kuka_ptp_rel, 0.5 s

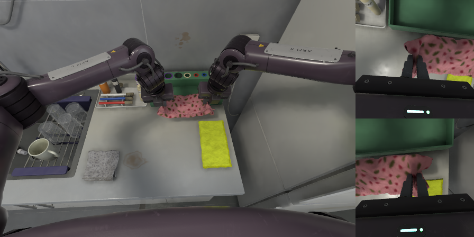R joints 92 36 -107 91 -61 -9 -36, 576 -149 115, 28 7 -96, 1 -100 -7, 9. L joints 77 22 -85 81 -74 -22 -34, 573 37 114, 28 -10 -95, 1 -99 10, 8. Torso joints 760. Base. Camera 128 -4 659, 56 -3 -83, -5 -100 0

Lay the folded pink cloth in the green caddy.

R: PTP_REL {A1 -0.05, A2 -5.06, A3 0.35, A4 -11.37, A5 0.99, A6 3.29, A7 -5.26}
R: GRIP(7.7)
L: PTP_REL {A1 1.88, A2 -4.39, A3 -0.33, A4 -11.89, A5 3.05, A6 2.38, A7 -7.17}
L: GRIP(6.9)
